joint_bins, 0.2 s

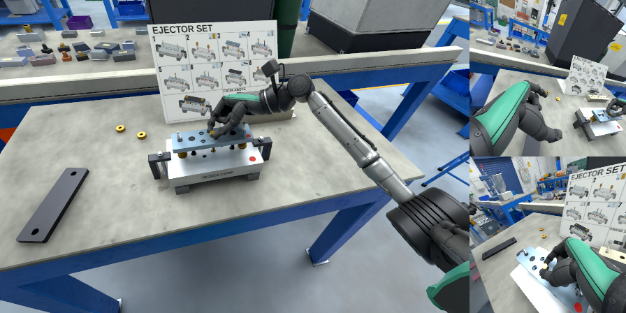R joints 43 36 -26 93 87 -66 17, 547 -91 130, -28 70 -66, 93 38 0, 3, tips 17 35 124, 16 61 125, 7 45 62, -10 43 55, -22 42 51. L joints 84 92 -80 101 142 -40 7, 518 327 231, 6 -84 -54, -100 -8 0, 54, tips 15 0 124, 15 -93 126, 6 -44 74, -10 -40 66, -22 -39 60. Torso joints 228. Base. Head -15 39. Camera 144 -22 478, 65 -20 -73, -26 -97 4

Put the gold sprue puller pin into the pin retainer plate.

128 128 128 128 128 128 128 14 128 126 128 128 130 128 128 128 128 128 128 128 128 128 128 128 128 128 128 128 128 128 143 128 128 128 128 128 128 128 128 128 128 128 128 128 128 128 128 128 128 128 128 128
